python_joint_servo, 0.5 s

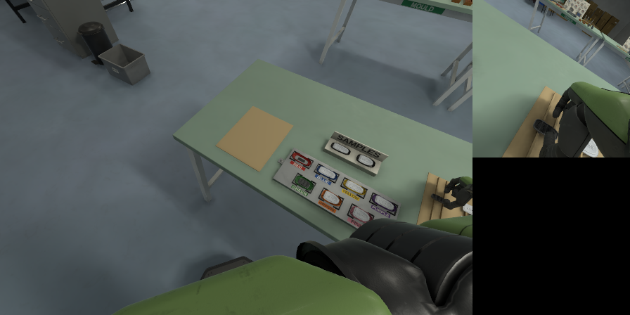R joints -61 78 49 18 125, 159 -759 24, 0 10 -99, 62 -78 -8, 16, tips 17 25 107, 17 69 108, 7 43 74, -10 40 66. Torso joints 715. Base. Camera 117 -21 673, 52 -16 -84, -29 -96 0
arm.servo_j([-1.063, 1.367, 0.854, 0.310, 2.189])
arm.gripper.move(0.016)
arm.move_thumb(0.017, 0.025, 0.107)
arm.move_index(0.017, 0.069, 0.108)
arm.move_middle(0.007, 0.043, 0.074)
arm.move_ring(-0.010, 0.040, 0.066)
torso.move(0.715)
base.move(0.000, 0.000, 0.000)

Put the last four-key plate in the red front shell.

arm.servo_j([-1.028, 1.339, 0.880, 0.245, 2.155])
arm.move_thumb(0.016, 0.025, 0.107)
arm.move_ring(-0.010, 0.041, 0.065)
